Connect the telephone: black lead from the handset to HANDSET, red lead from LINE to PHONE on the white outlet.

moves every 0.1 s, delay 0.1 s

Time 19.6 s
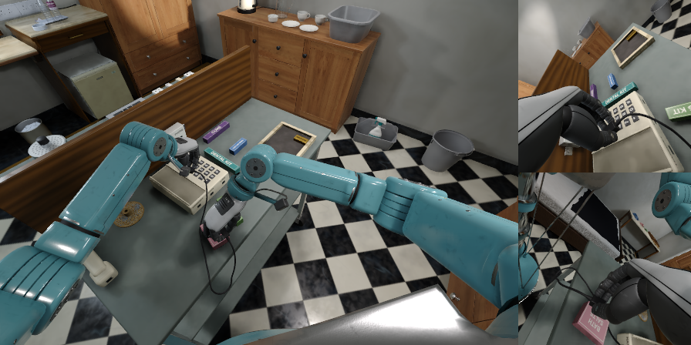C549 R480636316493599508419499442010t515534624i524559626m508559626e568588306 L451628363487599504467500406010t515466624i524441626m506441626e425587271

B500499501
B504494511
B510484527
B516474543
B521467555
Rt503521492m498488494 B524463563
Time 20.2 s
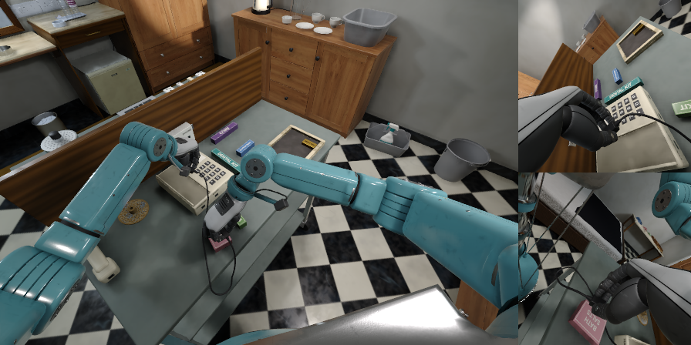C549 R481636317493599508419499442010t515534624i524559626m508559626e568588306 L451628363487599505467500406010t515466624i524441626m506441626e425587271

B524462564
B522465559
B518471548
B513480533
B506491516
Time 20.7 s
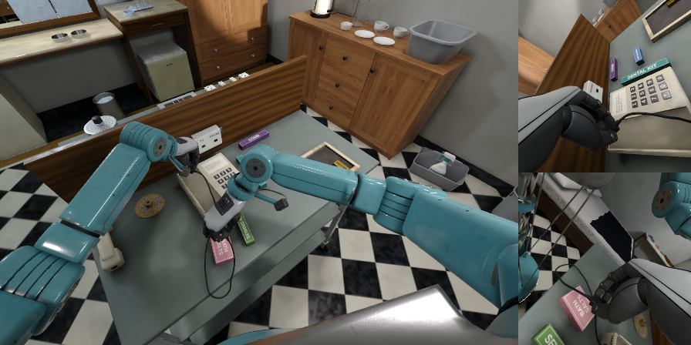C549 R480636316493599507419499442010t516534624i524560626m507559625e567588305 L450628363487599504467500406010t515466624i524441626m506441626e424587270

hold
hold
hold
R501500501
hold
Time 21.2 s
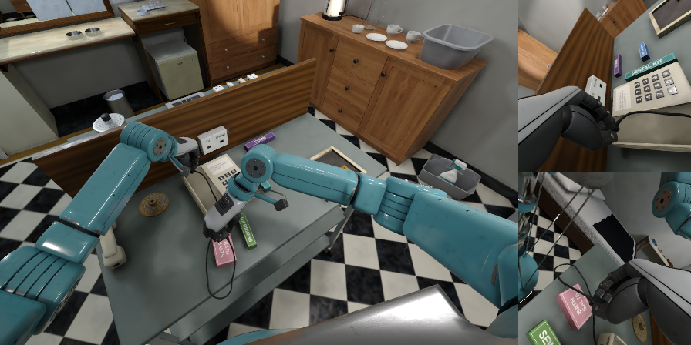C549 R480636317493599508419499442010t516534624i524560626m507559625e568588306 L451628363487599504467500406010t515466624i524441626m506441626e425587271

hold
R499506507 L499507505
R499513515500499500500 L498515511
R498519518 L498520515500499500500
R498522517m499489495 L497521515
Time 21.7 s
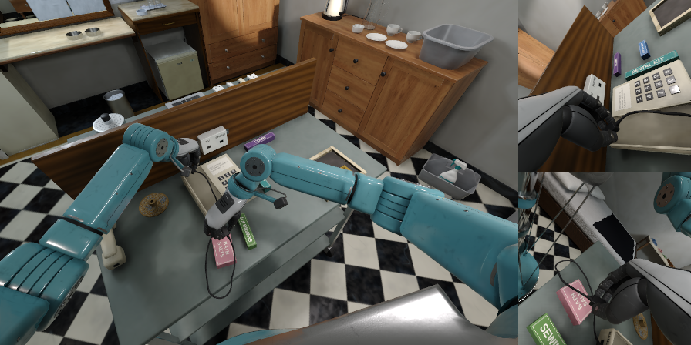C549 R480639320493599507419499441010t516534624i524560626m507559625e566588306 L450631365487599504467500406010t515466624i524441626m506441626e426586273

R498521511 L497518512
R499516506 L498513509501499500500
R500509502500499500500
L500502501
L500500500
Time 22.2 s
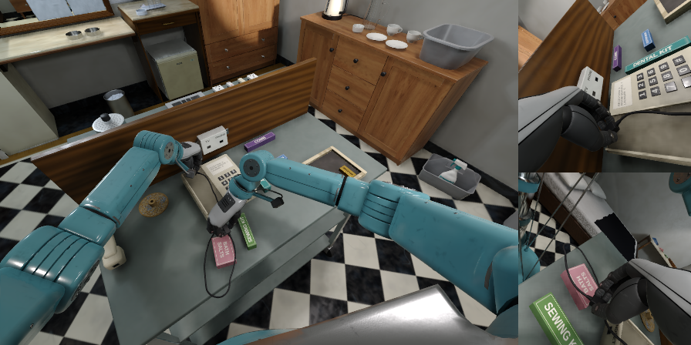C549 R479648325493600507420498440010t516534624i524560626m507559626e561589305 L449639371487599504469500405010t515466624i524441626m506441626e432583277

hold
L500501500
L500510499500501500500
L501519498
L501519498
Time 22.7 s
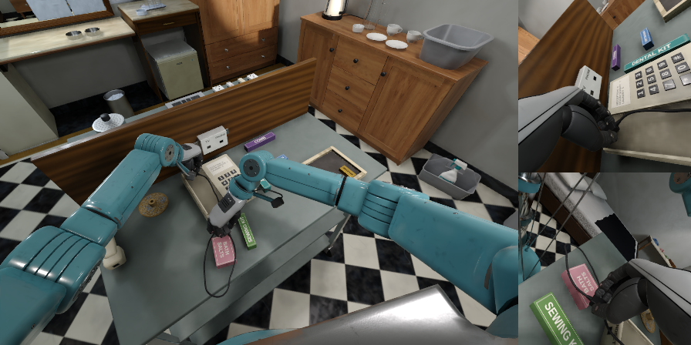C549 R480648325493600507420499440010t516534624i524560626m507559626e561589305 L449642371487599505468500405010t515466624i524441626m506441626e432583277

L501514499
L500511499499500500500
L499510498
L498509497
L498509497
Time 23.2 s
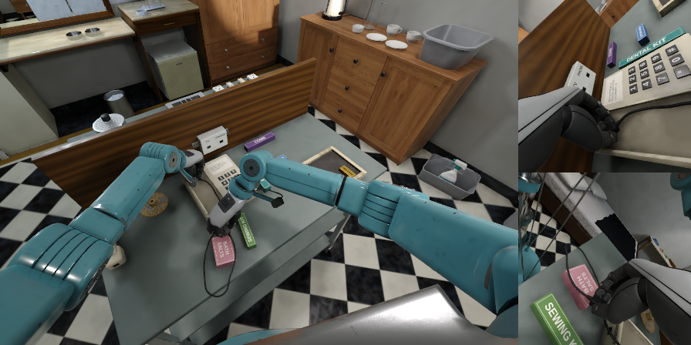C549 R479648325493599507420499440010t516534624i524560626m507559626e561589305 L450647371487599505468501405010t515467625i524442625m506441626e435583278

hold
R500500501 Li498510497m500511494
L498507497
L498497495498502501500
L499486493498505501500
L501481488500513501500
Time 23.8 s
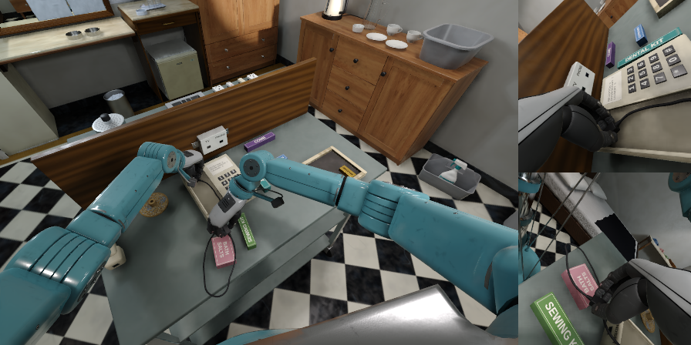C549 R480648325493600507420498440010t516534624i524560626m507559626e561589305 L449646369487599504466499406010t515467625i524441626m507441625e434583276

L504486481500520500500
L504492478500524500500
L504493478500525499500
L504493478500526499500
L505493478500526499500
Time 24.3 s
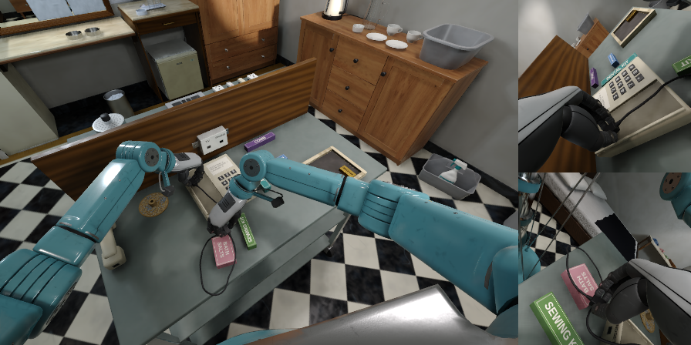C549 R480648325493600507420498440010t516534624i524560626m507559626e561589305 L451639359489599509433500426010t515467625i524441626m507441625e424588270

Rt501521493m499490496 L507497481500525500500
L510502487500524500500
L515512499499518500500
L518521508499511499500
L514520508499505500500
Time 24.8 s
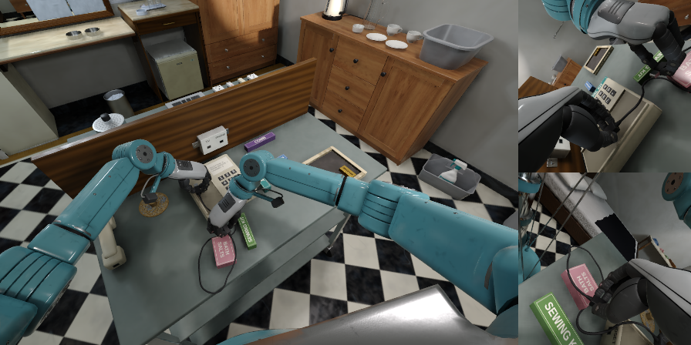C549 R480648325493600507420499440010t515534624i524560626m507559626e561589305 L457642354494599513409500458010t515467625i524441626m507441625e422586271

L506515503
L501512500
L499511499
hold
L498509498499500501500
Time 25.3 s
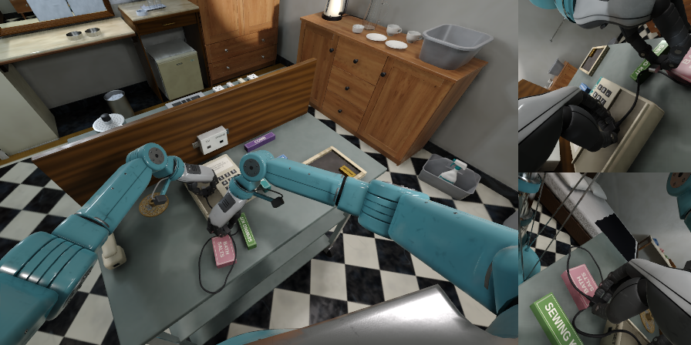C549 R480648325493599507420499440010t515534624i524559626m507559626e561589305 L460647356495599513408501461010t515467625i524443625m507442625e429584275

hold
hold
L497497498
L495484499
L489470501
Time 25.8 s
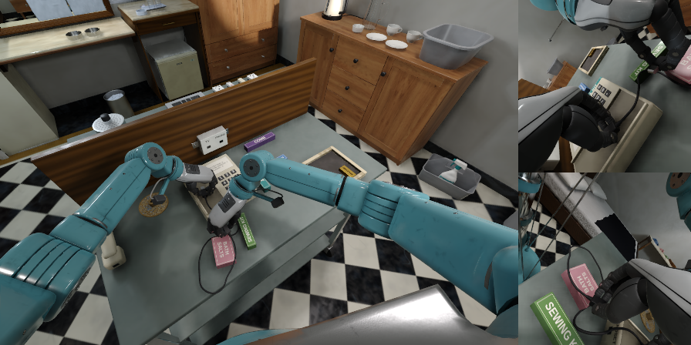C549 R480648325493600507420498440010t515534624i524560626m507559626e561589305 L459646355495599512408500461010t515467625i524442625m507442625e428584274

L479463500
L469463496500499500500
L463466491
L459475482500497500500e463498481
L457483475500496500500
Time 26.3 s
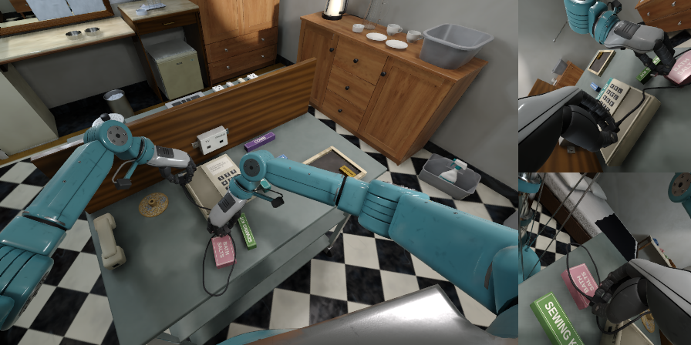C549 R480648325493600507420498440010t515534624i524560626m506559626e561589305 L445628352494599512408499460010t515467625i524442625m507442625e416582271

L456489470500496499500t504477491m499510495
L457490469500496499500
L457491469500496500500
L459493470500496500500
L468508475500496500500
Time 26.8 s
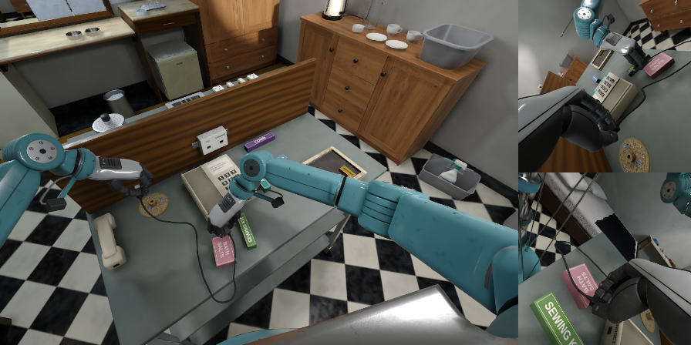C549 R480648325493600507420498440010t515534624i524560626m506559626e561589305 L422622336493599513412500453010t516467624i524441626m508441625e397584254

Rt503521492m499489495 L480525482500496500500
L498536494
L511539505
L515532508
L511522505
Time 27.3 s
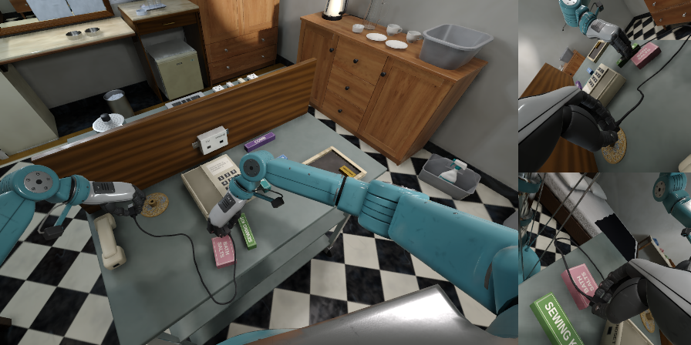C549 R480648325493600507420499440010t515534624i524560626m506559626e561589305 L418637331493599512414500449010t516467624i524441626m508441625e395588245

L505510502
hold
L500500500
hold
R499498501
R497488505 L500500500
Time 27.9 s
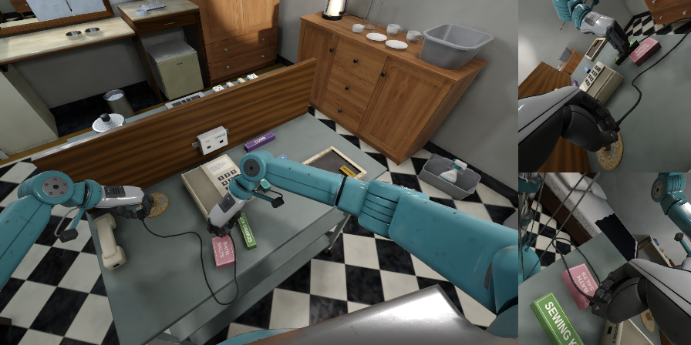C549 R480648325493600507420499440010t515534624i524560626m506559626e561589305 L420641332493599512414500449010t516467624i524441626m508441625e398590246

R493479511
R487483525
R482492537500501500500
R481497540
R483500536
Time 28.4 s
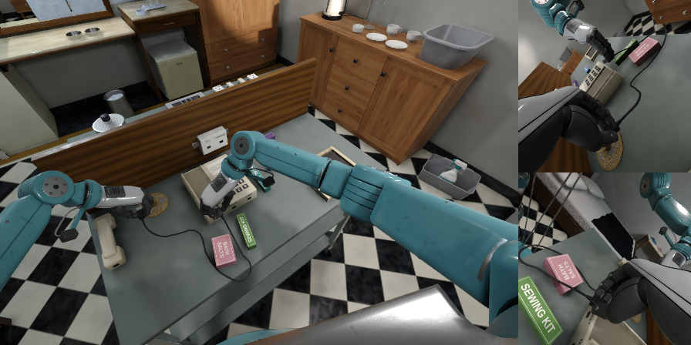C549 R473641337493600507419498441010t515534624i524560626m506559626e552583309 L420641332493599512414500449010t516467624i524441626m508441625e398590246

R488505525
R494509513
R499511506501501500500
R500510503
R500508501
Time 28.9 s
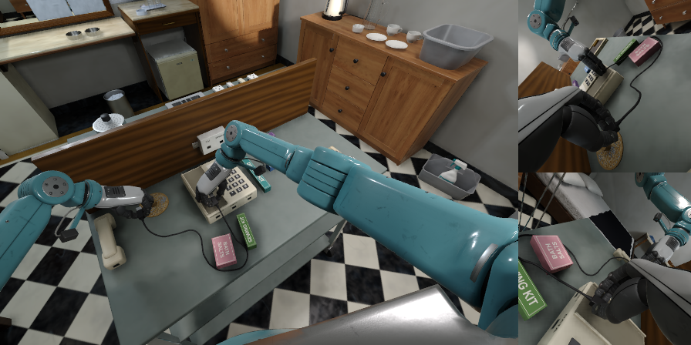C549 R469645346492599507419498441010t515534624i524560626m506559626e532574309 L420641332493599512414500449010t516467624i524441626m508441625e398590246

R500506500
hold
R501504499
hold
Lt502477491m498510496
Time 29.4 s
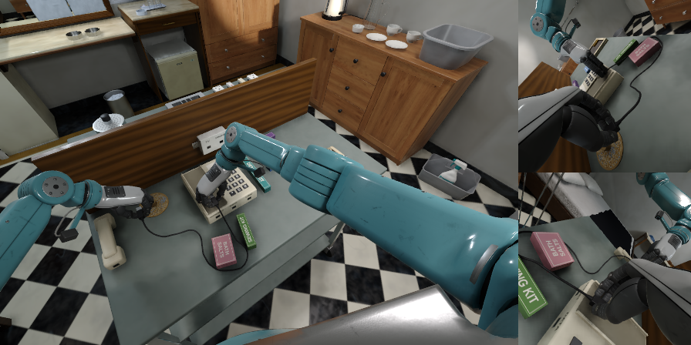C549 R469646347492599507419498441010t515534624i524559625m506559626e529572308 L420641332493599512414500449010t516467624i524441626m508441625e398590246

hold
hold
R501505499
hold
R501506499
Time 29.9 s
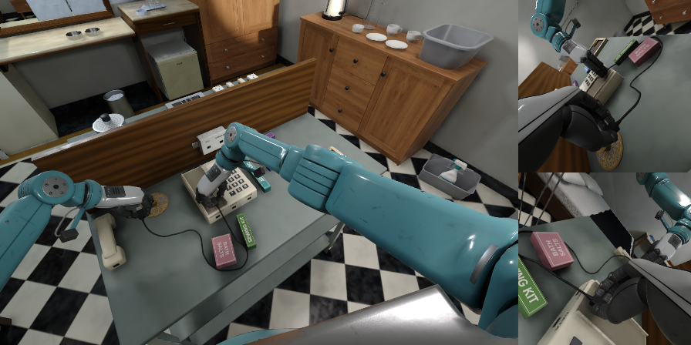C549 R468646347492599507419498441010t515534624i524559625m506559626e528572308 L420641332493599512414500449010t516466624i524441626m506441626e398590246

hold
hold
hold
R502503499t502511497i499495498m500495498
R502501500t500499500i500499500m500499500
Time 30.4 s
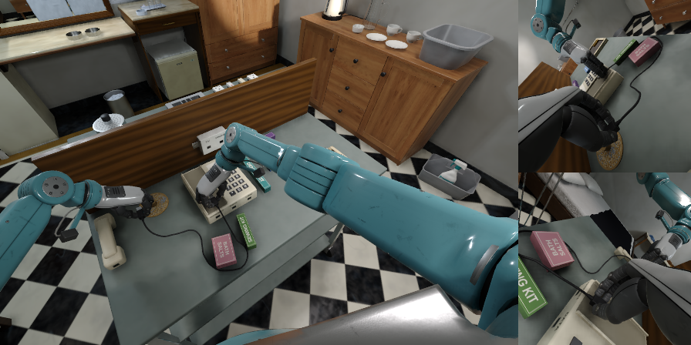C549 R468646347492599508419498441010t515534624i524559625m506559626e527571308 L420641332493599512414500449010t516466624i524441626m506441626e398590246

R501502500501500499500i500501500m500501500
R501503500t500499500i500502500m500502500
R501503500501500499500t500499500i500502500m500502500
R501502500t500498500i500503500m500503500
Rt500495500i500505500m500506499
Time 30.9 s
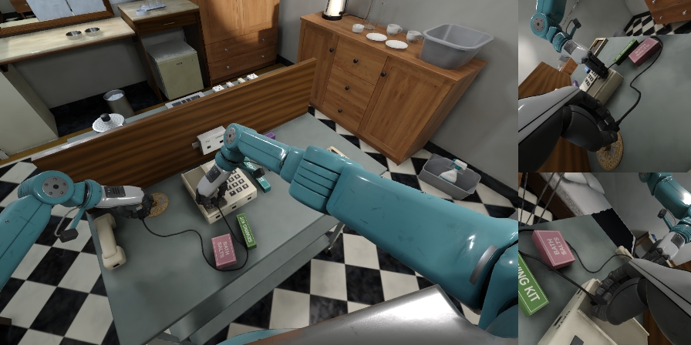C549 R469647347494599509419500441015t515531625i524562626m506562626e529572308 L420641332493599512414500449010t516466624i524441626m506441626e398590246

Rt500496500m500504499
Ri500502500
Rt501500500 Lt501478492
Rt501505500i500497500m500497500
Rt501507500i500495500m500495500
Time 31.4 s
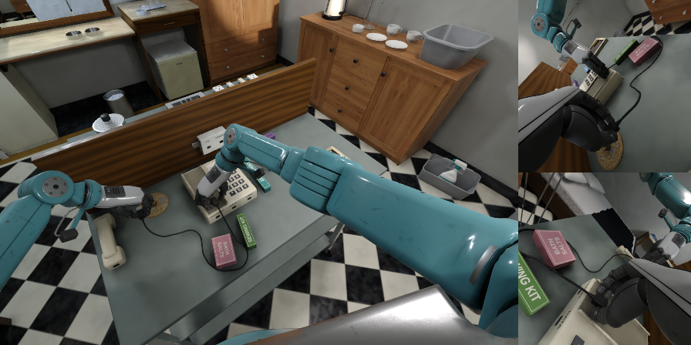C549 R469647347494599509419500441023t515528625i524566626m506566625e529573308 L420641332493599512414500449010t515466624i524441626m506441626e398590246

Rt500506500i500494500m500495500
Rt500506500i500494500m500495500
Rt500500499i500499500m500495500
Rt500505498i499497499m500498499
Rt501514495i498494497m500495497
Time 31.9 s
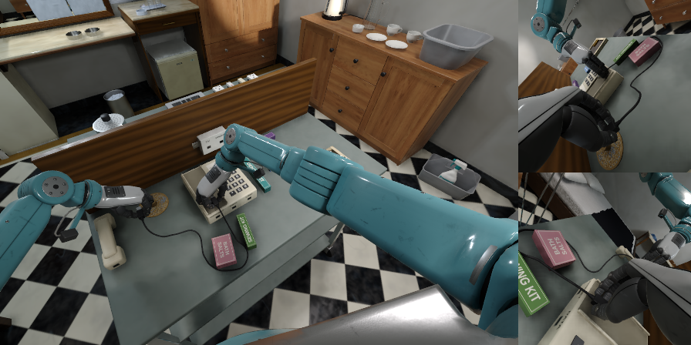C549 R469647347494599509419500441013t515532625i524561626m507560626e529573308 L420641332493599512414500449010t515466624i524441626m506441626e398590246

Rt502522493i498490497m499493496
Rt502522492i498490496m499491495
Rm499491496
Ri498489496
hold
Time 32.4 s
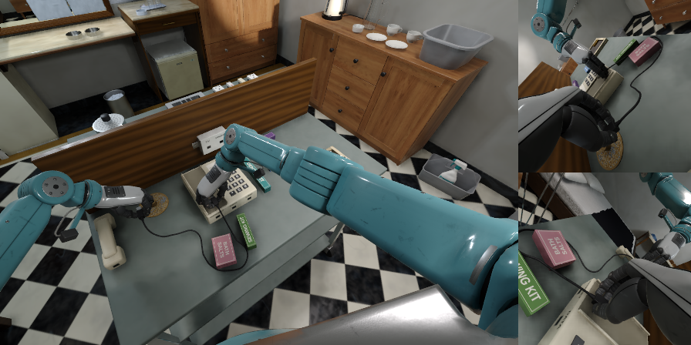C549 R469647347494599509419500441010t515535624i523561625m506560625e529573308 L420641332493599512414500449010t515466624i524441626m506441626e398590246

hold
R500492500
R501485498
R506487489499501499500e538513508
R511493477498502499500
R515498466496502499500
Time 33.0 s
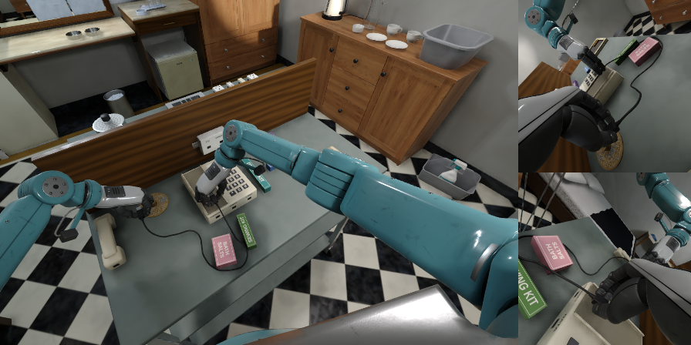C549 R470642345494599509419501442010t515535624i523561625m506560625e538576310 L420641332493599512414500449010t515466624i524441626m506441626e398590246

R517500462496502499500
R516505463497502499500
R514510469498501500500
R509514481
R505515491499500500500
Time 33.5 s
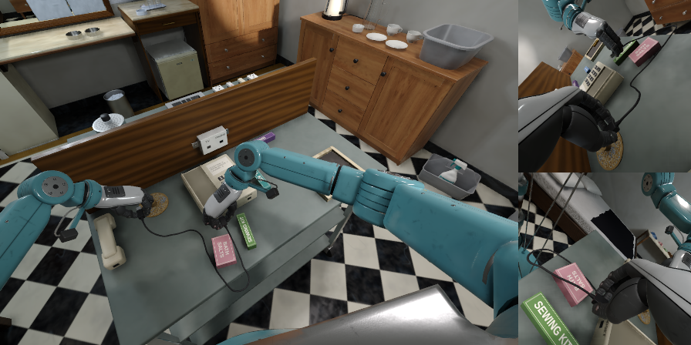C549 R478644327497600504417499445010t515535624i523561625m506560625e560586308 L420640332493599512414500449010t515466624i524441626m506441626e398590246

R502509497499500500500
R500503499
hold
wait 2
R500499500 L500499500
Re501505500 Le498503501
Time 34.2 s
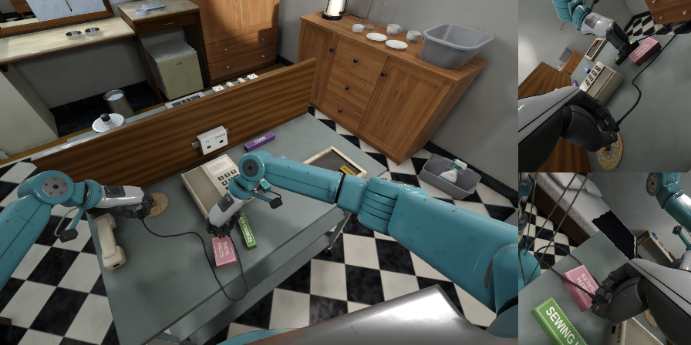C549 R480648324497600503417499445010t515535624i523561625m506560625e561588306 L420640332493599512414500449010t515466624i524441626m506441626e398590246

Re503509502 Le497507501
Rt501519493e504511504 Le495510501
R500498501e505511506 Le494511501
Re505513507 Le494513501
Re505514507 L500499500e494514502
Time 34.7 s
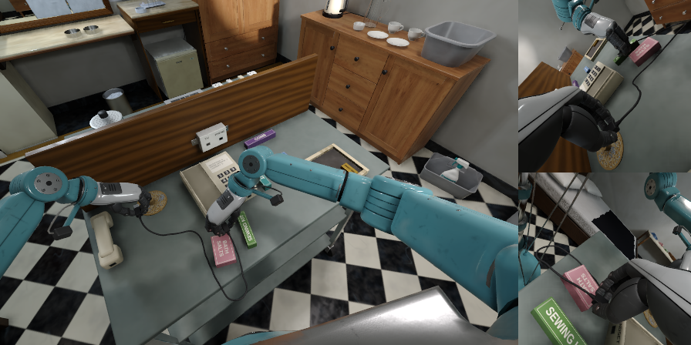C549 R480643323497600503417499445010t515535624i523561625m506560625e563587306 L420635331493599512414500449010t515466624i524441626m506441626e396588245

Re505515507 Le493515502
Re504515508 Le493515503
R500500500e504515508 Le493515503
Re503515508 Le494515504
R500500500e503514507 Le494514504
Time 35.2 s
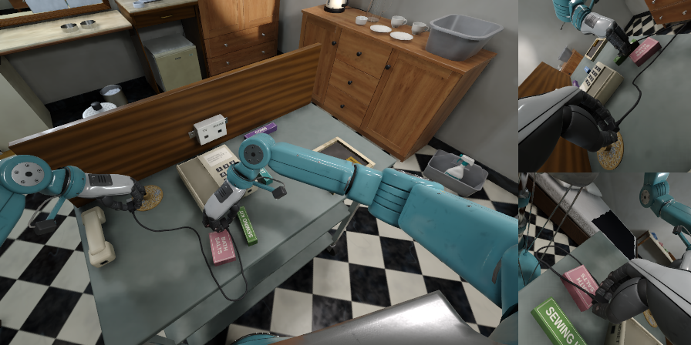C549 R481632321497600503417499445010t515535624i523561625m506560625e566584308 L421624329493599512414500449010t515466624i524441626m506441626e393586244

Re502512507 Le495512504
R500500500e501510505 Le496510503
Re500508504 L500501500e497508503
R500501500 Le498505502
R500501500
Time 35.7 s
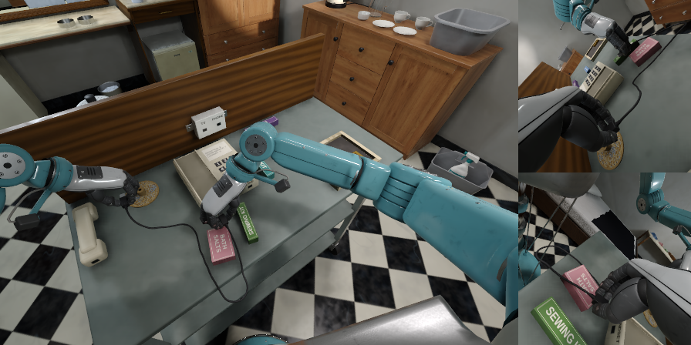C549 R481624319496600503417499445010t515535624i523561625m506560625e567582309 L421616327493599512414500449010t515466624i524441626m506441626e391584243

hold
hold
hold
R496505507498499498500 L509502509499502500500
R492509515496499497500 L518501520499504500500
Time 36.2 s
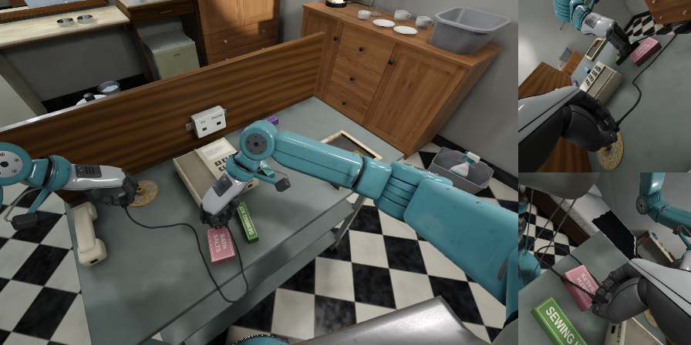C549 R481624319497600503417499445010t515535624i523561625m506560625e567582309 L422615327493599512414500449010t515466624i524441626m506441626e391583243

R491511519495499497500 L525501530500506500500
R492511517496499497500 L530501536500508500500
R494510511498499498500 L534500538500509500500
R496510506499499499500 L535501539500509500500
R498510504 L535502539501507500500
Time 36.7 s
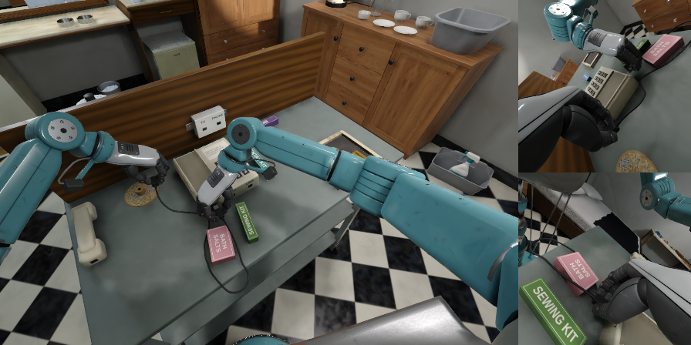C549 R477629326502600496418499443010t515535624i523561625m506560625e556580310 L437616345495599512408500461010t515466624i524441626m506441626e403581262

R499509503 L534503538501506500500
R500507501 L529508532
L523512525
L513514514
L505513505500500500500
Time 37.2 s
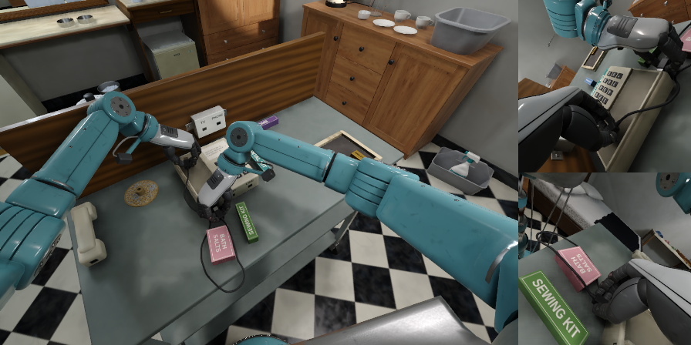C549 R477632327502600496418499443010t515535624i523560625m506561625e554580310 L452620361496599513405500468010t515466624i524441626m506441626e423571280

L501513500
L500511499
L499511499499499501500t504477492
Rt503519493i499490497m500490495
R499501501
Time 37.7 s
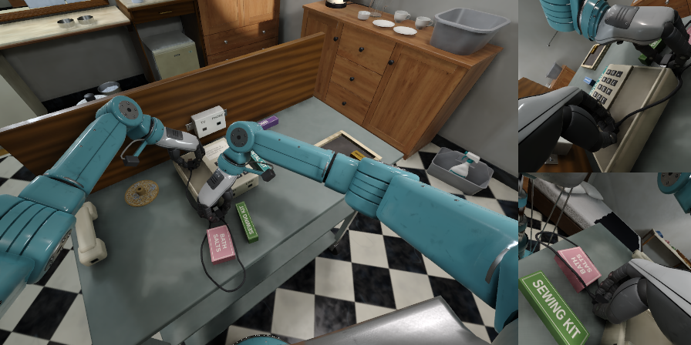C549 R477632327502600496418499443010t514535624i523560625m506561625e554580310 L453622362496599512405501468010t514467625i524443625m506441626e426570282

hold
hold
hold
R500500502501500500500
R500499504502501499500 L497510499
R499499504
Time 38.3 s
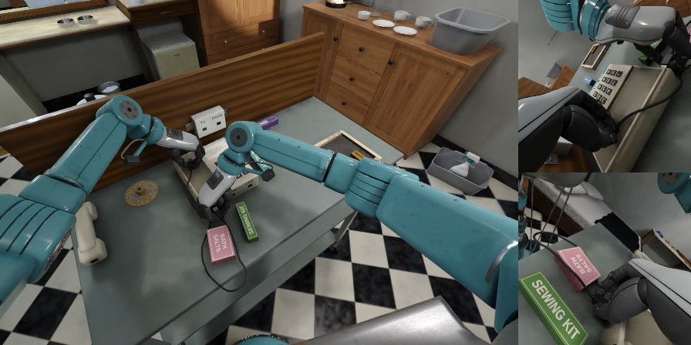C549 R477632327502600496418500443010t515535624i524560625m507561625e554580310 L453622362496599512405501468010t514467625i524443625m506441626e426570282

R498500504
R498501504 L497511498
R498500504
R497500504 L496512498499500502500
R497500504500500501500
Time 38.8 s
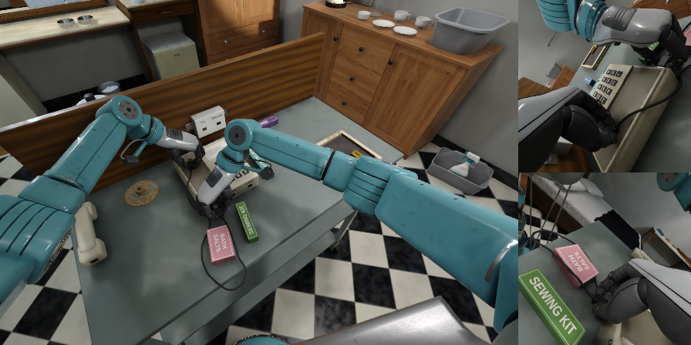C549 R476632329503600497418501443010t515535624i524560625m507561625e553580311 L453622362496599513405501468010t514467625i524443625m506441626e426570282

L496513498
hold
L496513497
R499501502
hold
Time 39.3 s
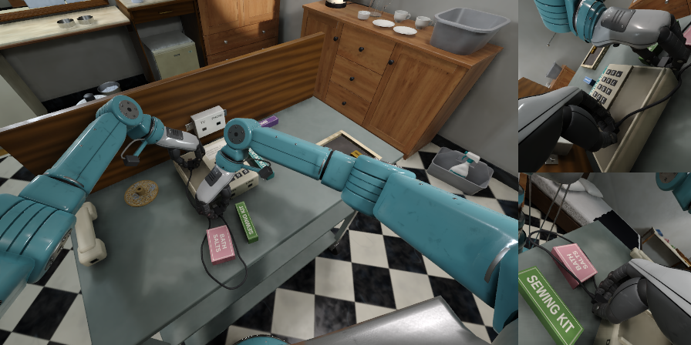C549 R476632329502600497418500443010t515535624i524560625m507561625e552579311 L453622363496599513405500468010t514467625i523443625m506441626e426570282

R499500502499500501500
R499500503496500506500
R499500505494500510500 L496514496
R499500504496500506500 L495515496
R497500503501500500500 L495516495
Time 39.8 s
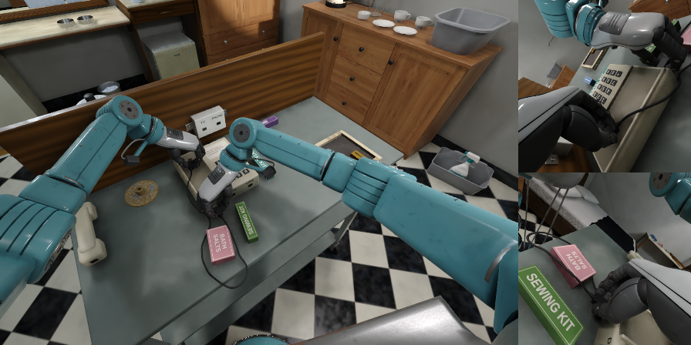C549 R475632330495600492418491444010t516535624i524561625m507561625e553581310 L453622363496599513405501468010t514467625i523443625m506441626e426570282

R496500503504500495500
R496499503505500493500 L495517495497500502500
R497499502505501493500
R497500501506501493500
R497500501506500492500
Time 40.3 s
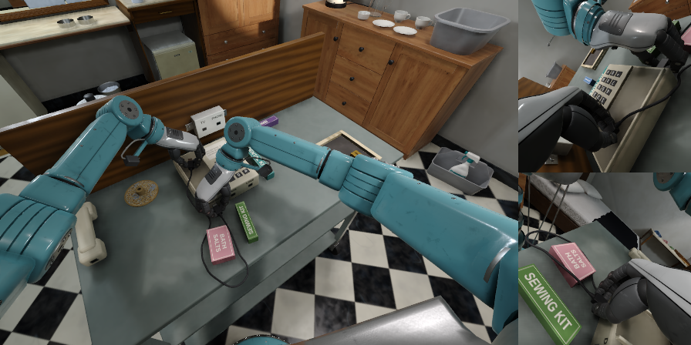C549 R475632330502600497417500444011t516535624i524561626m507560625e551579311 L453622363496599513405501468010t514467625i523443625m506441626e426570282

R497500502505500493500
R497500503501500499500
R498500504498500505500 L495518495
R499500504496500507500 L495519494
R499500505497500506500
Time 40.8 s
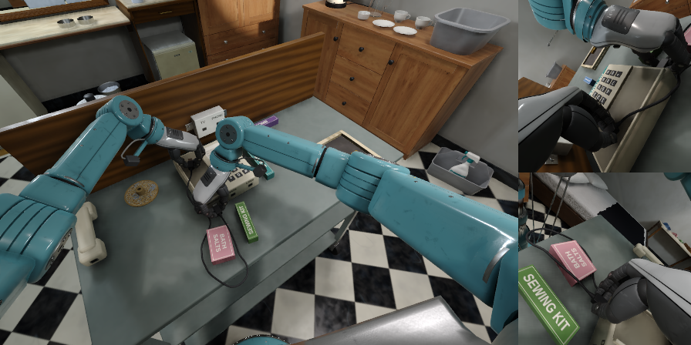C549 R475632330507600501418507444011t516535624i524560625m507560625e550578311 L453622363496599513405501468010t514467625i523443625m506441626e426570282

hold
hold
R498499503500500501500
hold
hold
